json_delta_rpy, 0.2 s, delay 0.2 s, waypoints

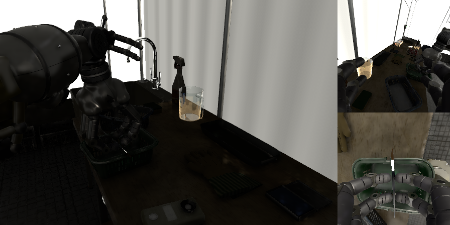R 516 247 82, 9 16 -98, -50 -85 -19, 7, tips 29 -18 210, 29 15 210, -29 15 210, -29 -15 210. L 283 637 321, 91 -33 -24, -30 -94 17, 174, tips 29 101 235, 29 -99 235, -29 -99 235, -29 99 235. Camera 988 -354 498, -39 84 -38, 91 42 0

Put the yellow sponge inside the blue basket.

{"right": {"position": {"x": -1.5, "y": -21.7, "z": 62.8}, "rotation": {"roll": 0.0, "pitch": -0.1, "yaw": 0.0}, "grip": 0.12, "thumb": {"thumb_x": 0.0, "thumb_y": -7.6, "thumb_z": -0.1}, "index": {"index_x": 0.0, "index_y": 10.4, "index_z": 1.0}, "middle": {"middle_x": 0.0, "middle_y": 10.4, "middle_z": 1.0}, "ring": {"ring_x": 0.0, "ring_y": -9.7, "ring_z": 0.9}}, "left": {"position": {"x": 22.2, "y": 25.8, "z": -29.0}, "rotation": {"roll": -1.1, "pitch": 12.3, "yaw": 12.7}, "grip": 0.73, "thumb": {"thumb_x": 0.0, "thumb_y": -11.4, "thumb_z": 0.0}, "index": {"index_x": 0.0, "index_y": 18.0, "index_z": -0.1}, "middle": {"middle_x": 0.0, "middle_y": 18.0, "middle_z": -0.1}, "ring": {"ring_x": 0.0, "ring_y": -18.0, "ring_z": -0.1}}}
